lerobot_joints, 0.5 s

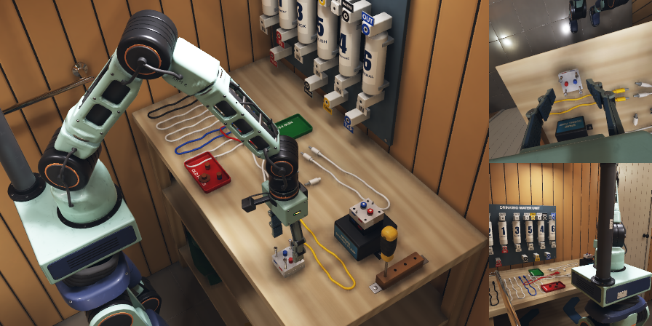R joints 38 34 2 113 -3 33 -34, 393 -261 942, 0 0 -100, 0 100 0, 76. Torso joints 444. Base. Camera -32 -977 2037, 31 64 -70, 86 -50 -9
{"j1.pos": 37.9, "j2.pos": 34.0, "j3.pos": 2.5, "j4.pos": 113.4, "j5.pos": -2.5, "j6.pos": 32.7, "j7.pos": -33.7, "grip.pos": 55, "t1.pos": 443.7, "forward.pos": 0.0, "left.pos": 0.0, "turn_left.pos": 0.0}

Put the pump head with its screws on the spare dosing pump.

{"j1.pos": 37.5, "j2.pos": 39.7, "j3.pos": 2.1, "j4.pos": 113.1, "j5.pos": -2.9, "j6.pos": 27.3, "j7.pos": -33.5, "grip.pos": 55, "t1.pos": 443.7, "forward.pos": 0.0, "left.pos": -0.2, "turn_left.pos": 0.0}
